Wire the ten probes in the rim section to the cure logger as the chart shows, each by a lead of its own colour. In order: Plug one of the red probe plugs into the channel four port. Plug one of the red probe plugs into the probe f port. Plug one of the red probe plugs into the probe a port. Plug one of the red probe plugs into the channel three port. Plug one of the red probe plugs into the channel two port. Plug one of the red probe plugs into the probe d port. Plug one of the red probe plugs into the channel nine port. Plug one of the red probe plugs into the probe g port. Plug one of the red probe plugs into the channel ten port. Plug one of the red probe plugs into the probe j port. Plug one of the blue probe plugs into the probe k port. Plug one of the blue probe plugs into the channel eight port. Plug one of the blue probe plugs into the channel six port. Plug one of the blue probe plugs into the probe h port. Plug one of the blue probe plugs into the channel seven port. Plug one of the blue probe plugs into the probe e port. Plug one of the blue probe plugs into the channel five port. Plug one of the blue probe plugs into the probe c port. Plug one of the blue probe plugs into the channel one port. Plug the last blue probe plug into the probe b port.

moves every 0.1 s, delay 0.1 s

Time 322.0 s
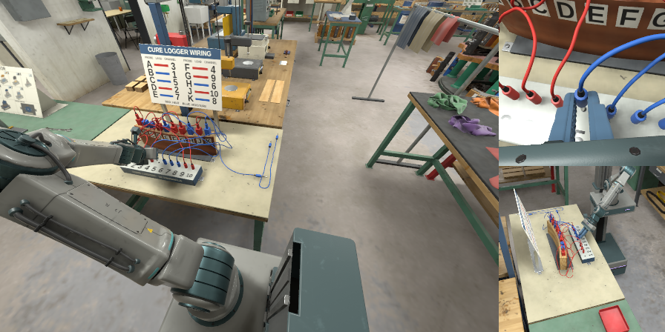C547 R387640405496570571600500505012e407545296 E423547

hold
R500503501501500499500
R499507502501500497500
R499510502501500497500
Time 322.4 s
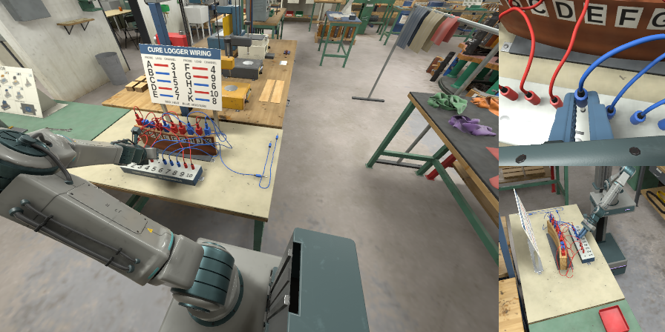C547 R387641405497570571600499505012e405547296 E423547

R500509502
R501509501
R500511500
R500514500
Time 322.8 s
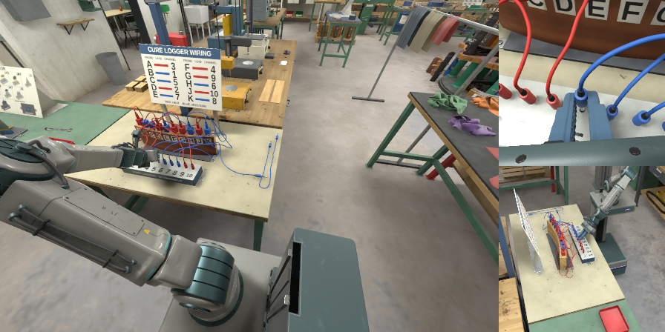C547 R387645406498569572600498505012e402550296 E423547

R501519501
R501520500
R501526499
R502521500
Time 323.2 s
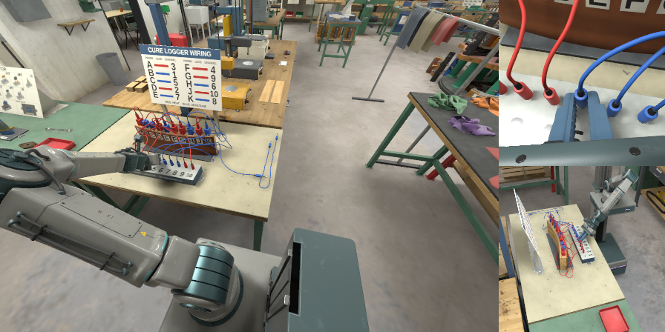C547 R387650407498568573600498505013e397556296 E423547

R502516501
R502507500
R501502500
R502500500
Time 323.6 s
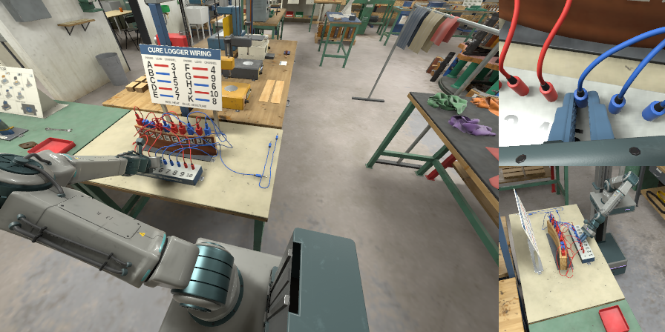C547 R387653406498568573600498505013e397557296 E423547

R502499500
hold
hold
R502499500500501499510
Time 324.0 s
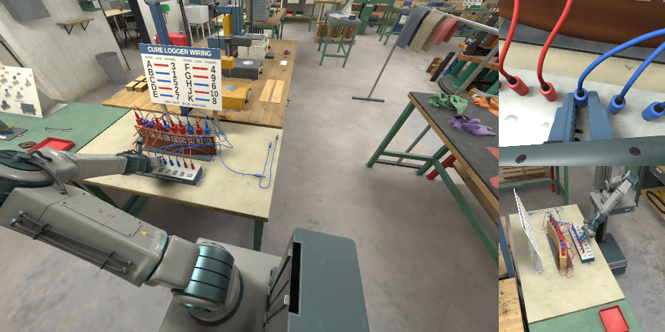C547 R387652406498569572600498505013e398556297 E423547

hold
hold
hold
R500496495
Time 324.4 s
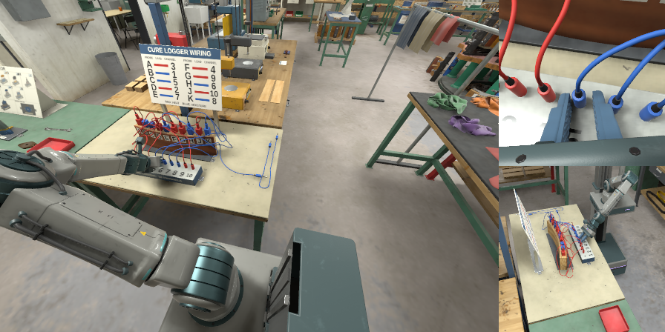C547 R387652406499569572600497504023e397556296 E423547

R501490486
R507482477498500496500
R516478472495500491500
R526478475492500487500e534463497
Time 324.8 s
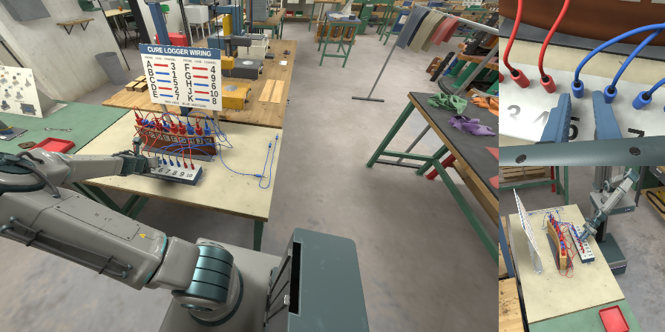C547 R389647399501571571600493505023e402548290 E423547

R535483482490500485500e539465510
R541487490488499484500e538472518
R545491495487499484500e534479521
R547493498486498485500
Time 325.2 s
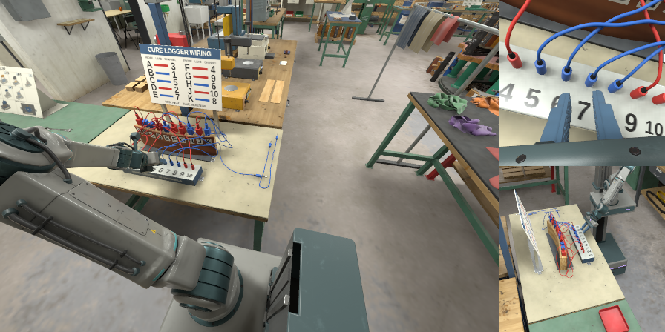C547 R404640392517578560596473508023e418536295 E423547

R549494500485498486500
R550493501484496488500
R550493500484494489500
R551493500484494491503
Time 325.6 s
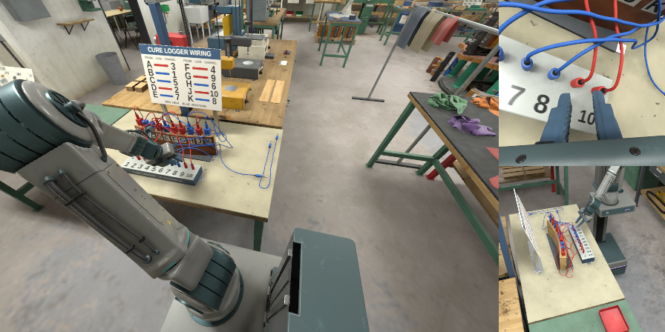C547 R425638392530585543589458521023e431530304 E423547

R550494500484493491500
R550494500484492492500
R549494500483492492500
R550493500483491492500
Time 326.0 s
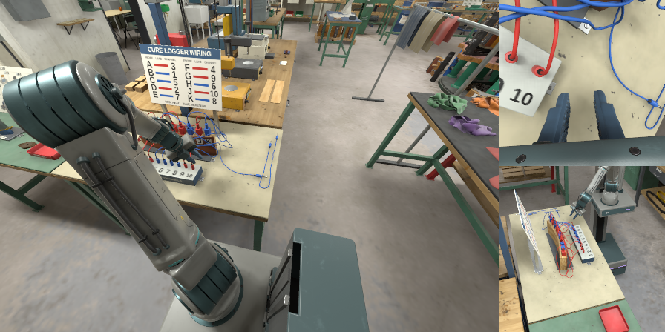C547 R446635392537589526580455540026e442528311 E423547

R549493501484491493500
R549493501484491493503
R549493501484490493500
R549494501484489493500
